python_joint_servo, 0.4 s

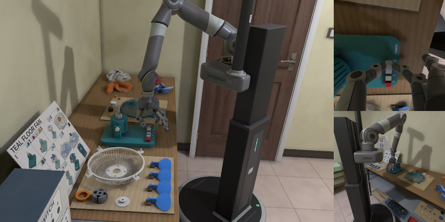R joints -35 58 30 113 -67 34 -124, 272 400 74, -4 -4 -100, -71 -70 6, 14, tips 0 -20 175, 30 94 176, 0 17 177, -30 97 176. Torso joints 910. Base. Camera -748 1331 805, 63 -65 -42, -70 -71 6
arm.servo_j([-0.614, 1.016, 0.521, 1.973, -1.176, 0.590, -2.168])
arm.gripper.move(0.014)
arm.move_thumb(0.000, -0.020, 0.175)
arm.move_index(0.030, 0.094, 0.176)
arm.move_middle(0.000, 0.017, 0.177)
arm.move_ring(-0.030, 0.097, 0.176)
torso.move(0.910)
base.move(0.000, 0.000, 0.000)

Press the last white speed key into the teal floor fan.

arm.servo_j([-0.633, 1.047, 0.496, 1.957, -1.196, 0.564, -2.139])
arm.gripper.move(0.000)
arm.move_thumb(0.000, -0.008, 0.170)
arm.move_index(0.030, 0.095, 0.176)
arm.move_middle(0.000, -0.003, 0.168)
